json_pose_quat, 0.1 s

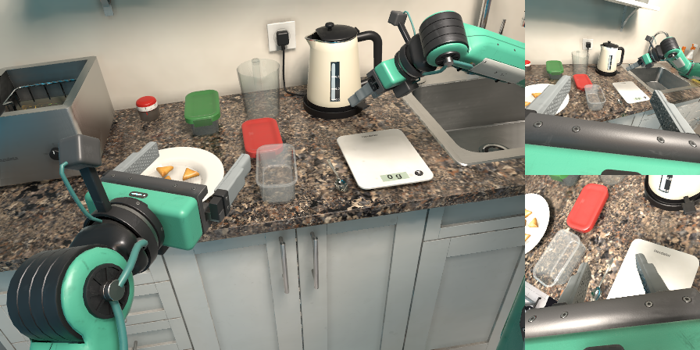R 532 -348 1095, 70 -6 -71, -21 -97 -13, 62. L 489 164 1255, 32 -94 -7, -95 -32 -1, 110. Camera 150 424 1535, 54 -59 -60, -78 -62 -9
{"right": {"position": [0.532, -0.348, 1.095], "rotation": [0.020, -0.918, 0.122, -0.378], "gripper": 0.062}, "left": {"position": [0.489, 0.164, 1.255], "rotation": [0.395, 0.594, -0.427, 0.555], "gripper": 0.110}}

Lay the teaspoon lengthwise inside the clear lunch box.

{"right": {"position": [0.539, -0.339, 1.080], "rotation": [-0.005, -0.925, 0.181, -0.334], "gripper": 0.058}, "left": {"position": [0.489, 0.165, 1.255], "rotation": [0.395, 0.594, -0.428, 0.556]}}
